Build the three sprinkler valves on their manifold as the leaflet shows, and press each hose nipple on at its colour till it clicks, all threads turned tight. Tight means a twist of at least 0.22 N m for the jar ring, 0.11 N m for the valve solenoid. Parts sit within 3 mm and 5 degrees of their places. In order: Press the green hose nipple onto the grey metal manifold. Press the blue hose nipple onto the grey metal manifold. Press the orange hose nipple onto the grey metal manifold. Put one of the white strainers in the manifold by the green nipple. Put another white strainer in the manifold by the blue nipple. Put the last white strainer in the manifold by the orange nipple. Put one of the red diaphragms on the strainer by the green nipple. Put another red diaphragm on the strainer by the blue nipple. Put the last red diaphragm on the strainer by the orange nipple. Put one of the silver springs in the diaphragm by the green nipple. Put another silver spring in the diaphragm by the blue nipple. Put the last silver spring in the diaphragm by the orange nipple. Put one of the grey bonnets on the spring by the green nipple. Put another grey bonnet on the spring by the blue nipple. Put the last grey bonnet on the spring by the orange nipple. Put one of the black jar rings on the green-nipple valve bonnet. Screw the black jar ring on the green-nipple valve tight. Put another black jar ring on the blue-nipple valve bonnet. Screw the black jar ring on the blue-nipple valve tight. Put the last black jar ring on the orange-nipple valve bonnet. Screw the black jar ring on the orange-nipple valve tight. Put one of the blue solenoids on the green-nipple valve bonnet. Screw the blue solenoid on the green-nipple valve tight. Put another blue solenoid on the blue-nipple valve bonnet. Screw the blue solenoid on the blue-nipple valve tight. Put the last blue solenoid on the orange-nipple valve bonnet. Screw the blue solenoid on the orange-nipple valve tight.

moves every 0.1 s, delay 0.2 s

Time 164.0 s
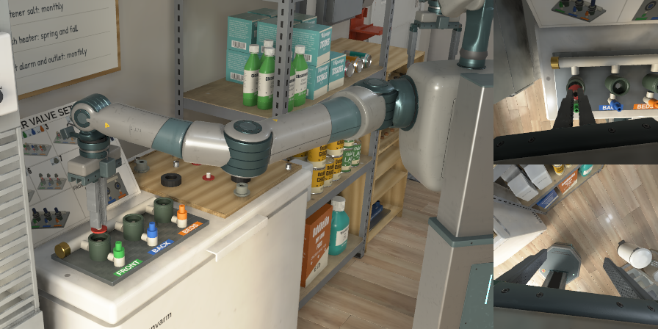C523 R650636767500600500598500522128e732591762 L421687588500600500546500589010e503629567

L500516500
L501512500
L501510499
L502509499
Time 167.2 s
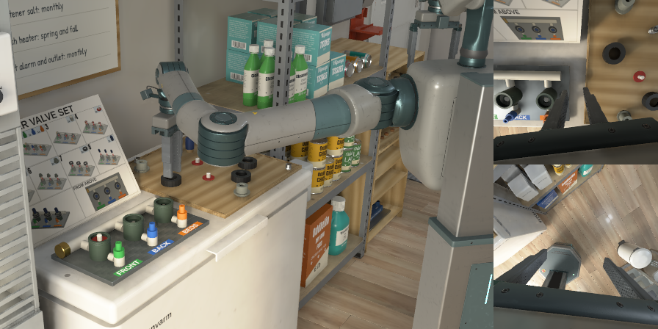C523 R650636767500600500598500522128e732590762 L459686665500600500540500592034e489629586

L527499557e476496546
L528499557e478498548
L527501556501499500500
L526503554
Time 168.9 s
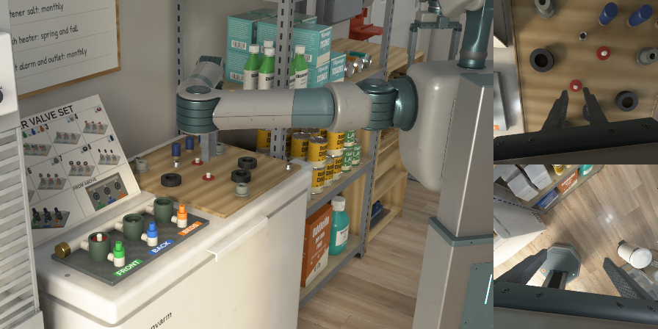C523 R650636767500600500598500522128e732591762 L479696704500600500538500592034e476627619

L501523500
L501514499
L501506499
hold
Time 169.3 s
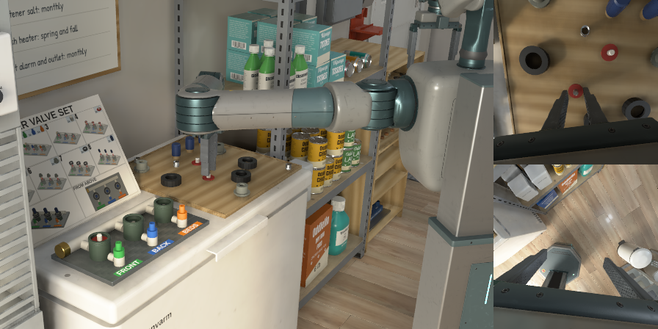C523 R650636767500600500598500522128e732591762 L479706705500600500537500593034e476628620

hold
L501498499500500500466
hold
hold
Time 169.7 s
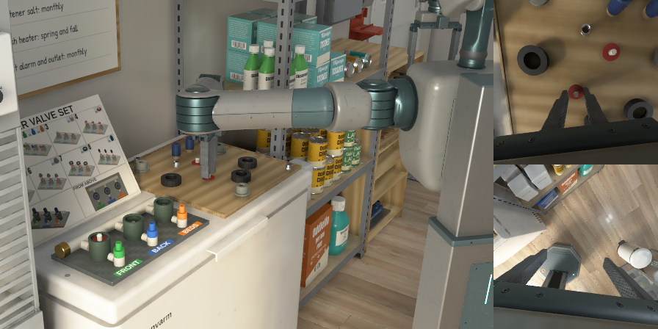C523 R650636767500600500598500522128e732591762 L479706704500600500538500593020e476628620

L501499500
hold
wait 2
L501486499
L501473498
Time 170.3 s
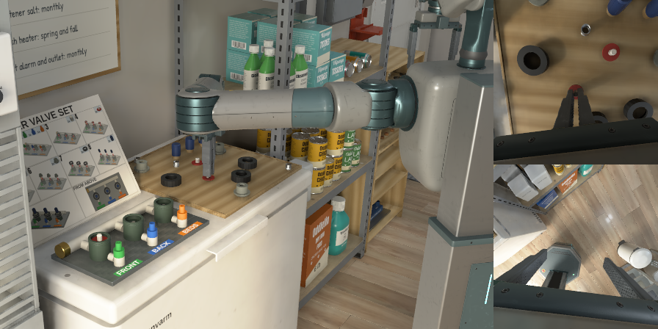C523 R650636767500600500598500522128e732591762 L479706704500600500537500593009e476628620

L498457492
L495451484
L489458468
Re499501501 L483471454e512504462
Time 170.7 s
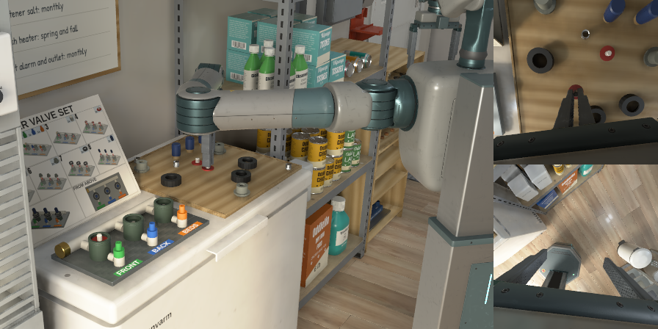C523 R650636767500600500598500522128e732591762 L478693702500600500537500593009e477627617

L478485444
L477494441
L477499440
L477499440e523506456
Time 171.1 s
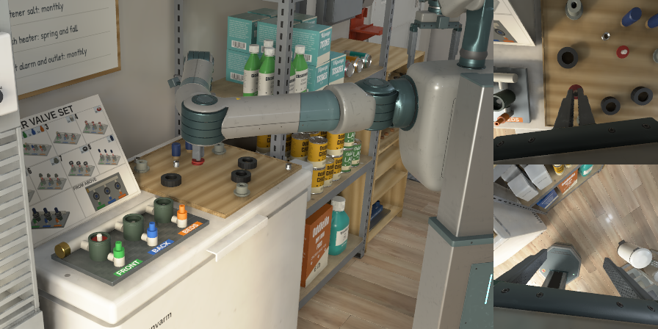C523 R650636767500600500598500522128e732591762 L469686684500600501538499593009e482628600

L476498440
L476498440
L476499439
L477499439e523503469
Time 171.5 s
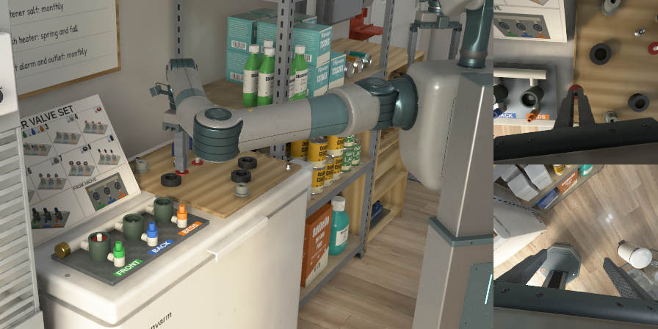C523 R650636767500600500598500522128e732591762 L460686663500600500538499593009e491630584

L477499440e523504471
L477499440e521504475
L476499440e519502479
L476499440
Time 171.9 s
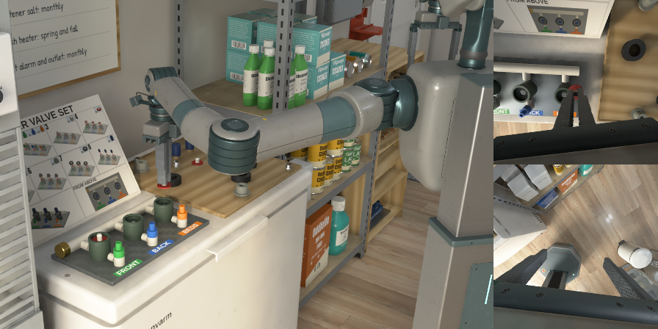C523 R650636767500600500598500522128e732591762 L451686644500600501538499593009e497631574

L477500442
L479501446
L484502457
L489502470e504502496
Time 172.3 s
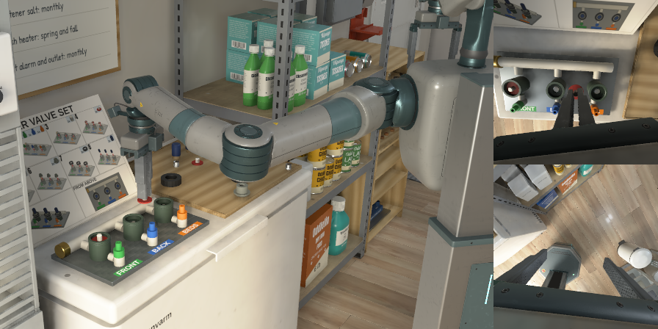C523 R650636767500600500598500522128e732591763 L440687620500600500538499593009e505631565

L494502483
hold
hold
hold
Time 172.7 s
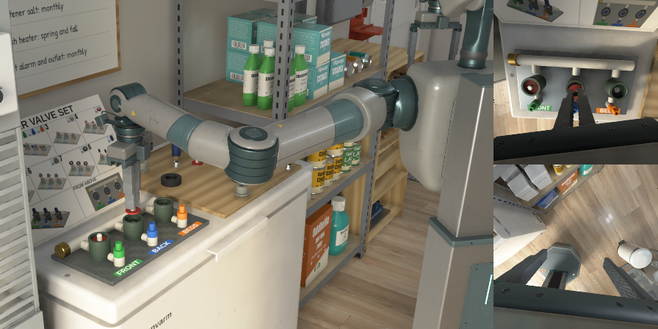C523 R650636767500600500598500522128e732591762 L437688612500600500538500593009e506631564

L502506500
L502513500
L502515500
L502513500
L502510499
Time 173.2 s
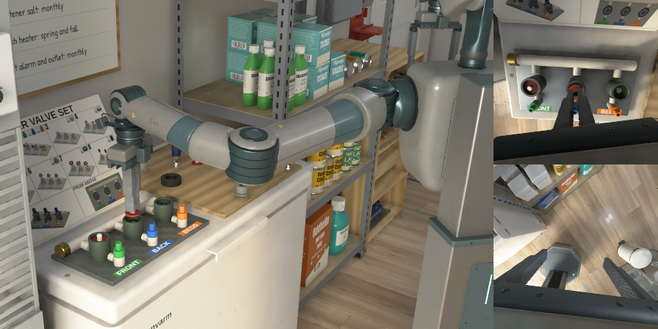C523 R650636767500600500598500522128e732591762 L437690612500600500538500593009e507632564

L501509499
L501505499
hold
L501500500
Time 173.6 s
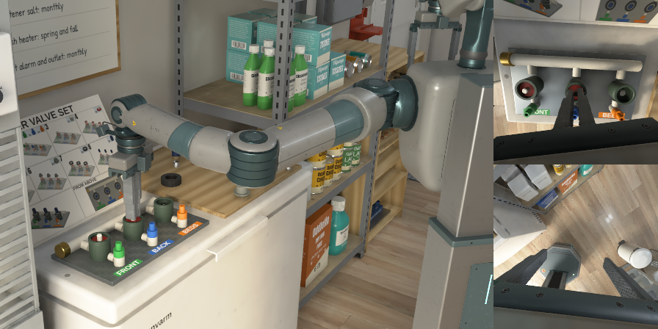C523 R650636767500600500598500522128e732591762 L437695612500600500538500593009e507633563

hold
hold
L501500500500500500512
hold
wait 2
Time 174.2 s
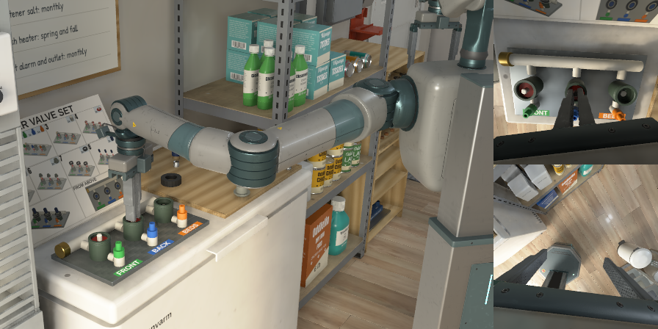C523 R650636767500600500598500522128e732591762 L437695612500600500537500593021e507633564

L501493500
L501482502
L504474513500500500513
L509474532e487496512
L514482549
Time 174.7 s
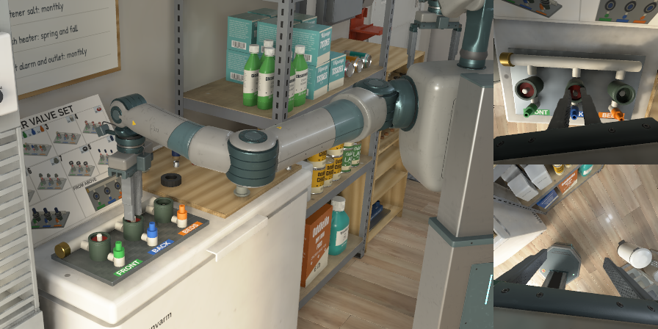C523 R650636767500600500598500522128e732591762 L437692613500600500537500593024e506631564

L515491560
L516497563
L516499564e475501529
L517499563
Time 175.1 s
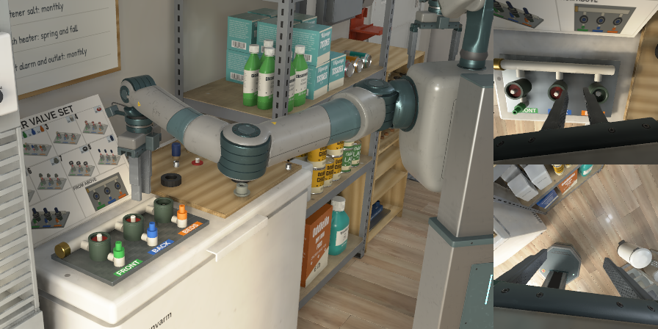C523 R650636767500600500598500522128e732591762 L442686631500600500537501593034e499630571

L517498563
L517499563
L516498564e474496540
L516498564e474498544
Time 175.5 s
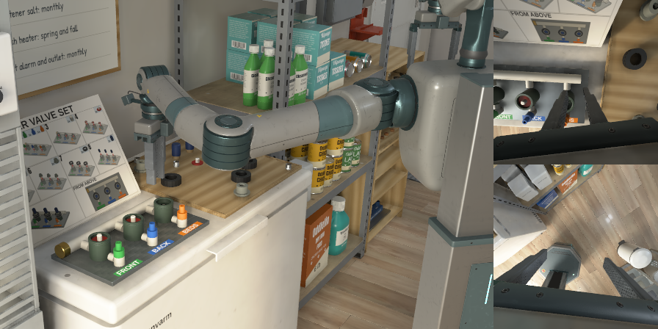C523 R650636767500600500598500522128e732591762 L448686651500600499537501593034e493630580

L516498564e476498545
L517499564e477496549
L517499564e479495551
L517499564e481495554
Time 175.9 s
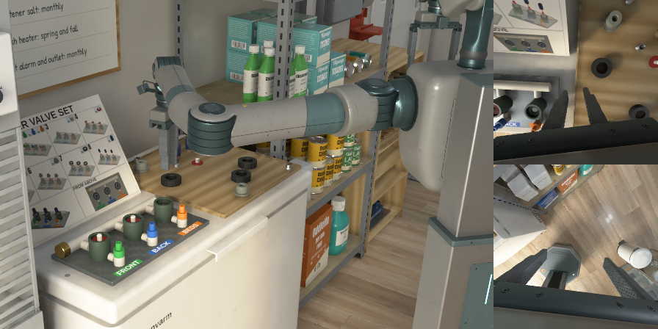C523 R650636767500600500598500522128e732591762 L455686678500600499537501593034e482628601

L516498563
L516498563
L516499563
L516501562
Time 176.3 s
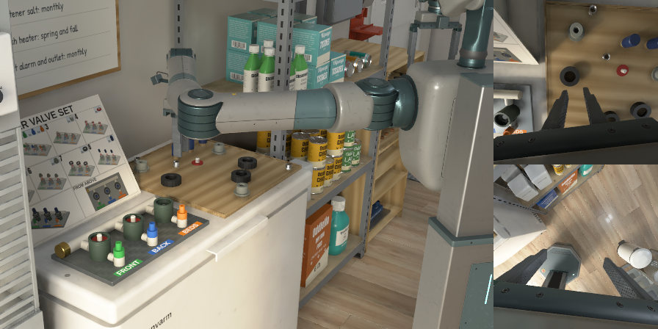C523 R650636767500600500598500522128e732591762 L461686701500600499537501593034e476626621

L516503560
L513507551
L510510536
L506510520
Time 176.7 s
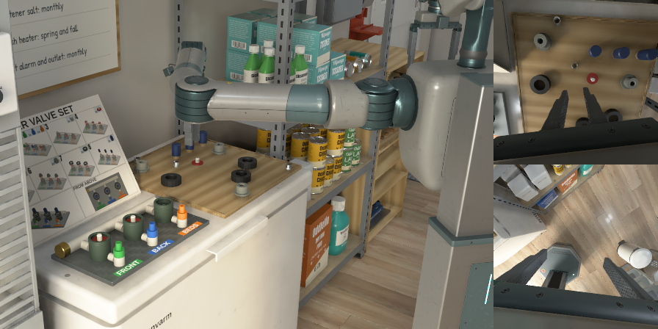C523 R650636767500600500598500522128e732590762 L467687724500600499537500593034e474625642

L503506508
hold
hold
hold
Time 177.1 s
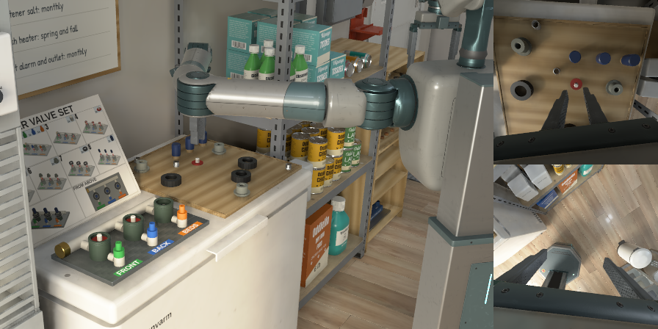C523 R650636767500600500598500522128e732590762 L469691732500600500537500593034e474626647

L501510500
L501522500
L501531499
L501532499
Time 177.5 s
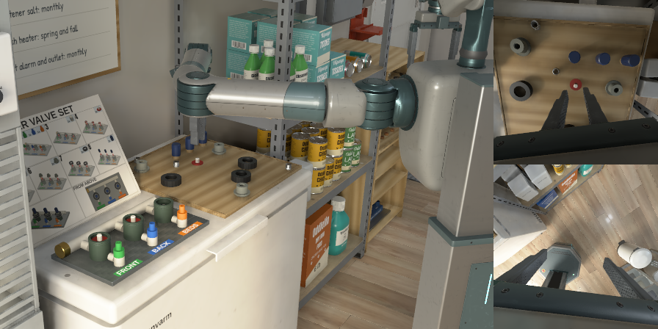C523 R650636767500600500598500522128e732590762 L469693732500600500537500593034e474627647

L501526499
L501518499
L501509500
L501503499
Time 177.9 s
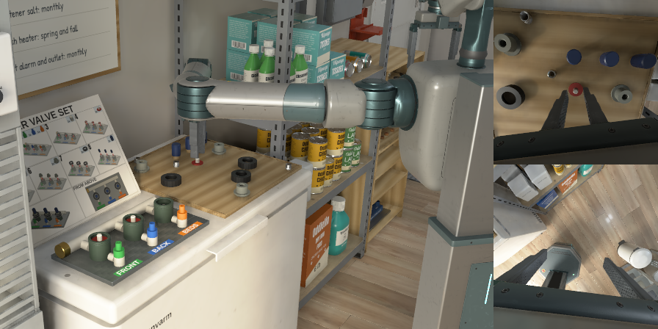C523 R650636767500600500598500522128e732590762 L469704732500600500537500593034e474629647

hold
hold
L501499499500500500466
hold
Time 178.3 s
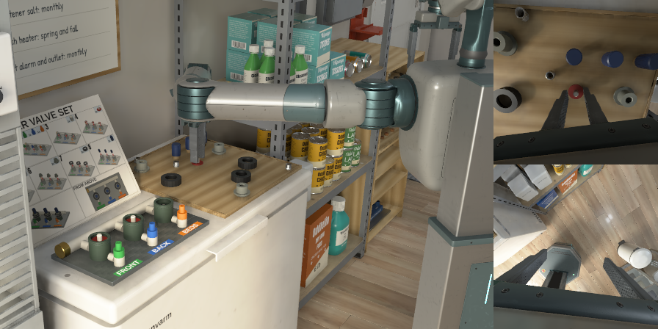C523 R650636767500600500598500522128e732590762 L469706732500600500537500593034e474629647

hold
L501498500
hold
hold
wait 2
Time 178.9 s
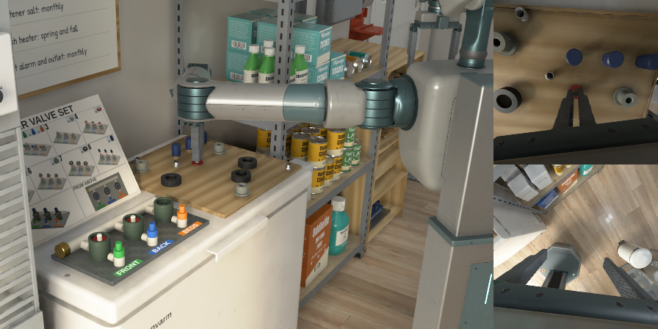C523 R650636767500600500598500522128e732590762 L469706732500600500537500593010e474629647

hold
L502487499e499494501
L501474498
L500458493
L499452484
L497457468
